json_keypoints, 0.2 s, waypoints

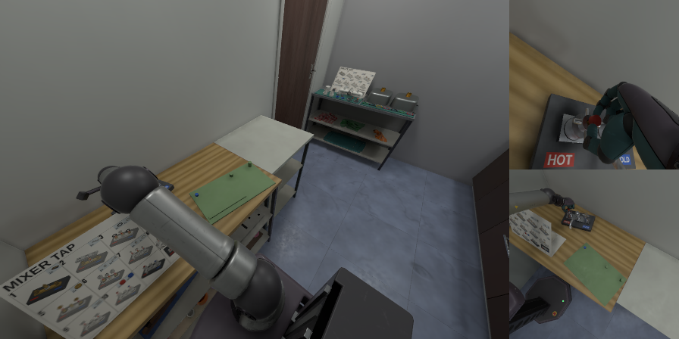R 774 84 112, 2 0 -100, 100 -4 2, 6, tips 18 32 106, 18 61 108, 7 44 67, -10 41 60, -22 40 55. Base. Camera -4 90 756, 46 -56 -68, -77 -64 0
{"arm": {"points": [771.5, 84.1, 231.6, 760.9, 84.5, 111.3, 786.4, 83.4, 111.8], "thumb": [17.7, 31.7, 106.4], "index": [17.9, 60.8, 108.4], "middle": [6.7, 43.7, 67.5], "ring": [-9.7, 41.3, 60.4], "little": [-21.6, 40.2, 54.6]}, "base": [0.0, 0.0, 0.000]}

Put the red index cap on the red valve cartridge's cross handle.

{"arm": {"points": [772.2, 84.8, 226.5, 763.0, 85.1, 106.3, 785.8, 84.1, 106.8], "thumb": [17.0, 32.7, 105.9], "index": [18.3, 57.6, 107.0], "middle": [6.7, 43.8, 67.6], "little": [-21.3, 40.2, 54.7]}, "base": [0.0, 0.1, 0.000]}
